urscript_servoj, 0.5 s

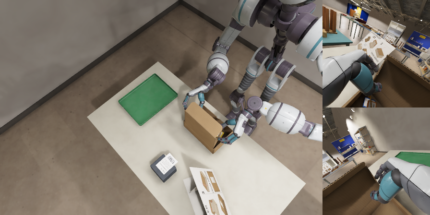R joints 10 19 -25 131 -21 -67 107, 596 -101 973, 66 51 -55, 61 -79 0, 41, tips 21 27 153, 29 92 152, 6 84 155. L joints 53 52 -76 133 -13 -81 153, 593 114 977, 64 -51 -57, -63 -78 -1, 41, tips 21 -29 153, 30 -90 154, 6 -89 155. Torso joints 540. Base. Camera 1093 352 2291, -25 -41 -88, -74 67 -10
servoj([0.1767, 0.3360, -0.4285, 2.2929, -0.3643, -1.1724, 1.8597]) # right
rq_move(168) # right
set_thumb([0.021, 0.027, 0.153]) # right
set_index([0.029, 0.092, 0.152]) # right
set_middle([0.006, 0.084, 0.155]) # right
servoj([0.9236, 0.9114, -1.3260, 2.3129, -0.2244, -1.4158, 2.6626]) # left
rq_move(168) # left
set_thumb([0.021, -0.029, 0.153]) # left
set_index([0.030, -0.090, 0.154]) # left
set_middle([0.006, -0.089, 0.155]) # left
set_torso([0.540])
set_base([0.000, 0.000, 0.0000])

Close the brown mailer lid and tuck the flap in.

servoj([0.1663, 0.7066, -0.3042, 2.2546, 0.2922, -0.7930, 1.5974]) # right
rq_move(164) # right
set_index([0.033, 0.089, 0.153]) # right
set_middle([0.006, 0.089, 0.155]) # right
servoj([1.0078, 1.2124, -1.3771, 2.2543, -0.1355, -0.6970, 2.5667]) # left
rq_move(161) # left
set_thumb([0.021, -0.027, 0.153]) # left
set_index([0.029, -0.091, 0.155]) # left
set_middle([0.006, -0.090, 0.154]) # left
